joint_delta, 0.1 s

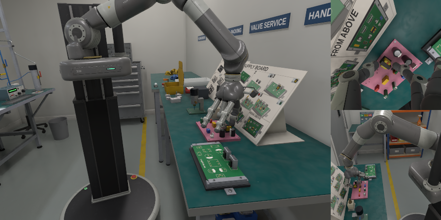R joints -72 60 -19 83 8 50 100, 387 528 849, 2 -5 -100, 38 -92 5, 36, tips 0 -31 176, 30 124 157, 0 28 178, -30 125 156. Torso joints 845. Base. Camera 1007 62 1159, -91 28 -31, 31 95 -4

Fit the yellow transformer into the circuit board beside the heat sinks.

R501507502497504494501499t500500500i500500501m500500500r500500500 B500500500
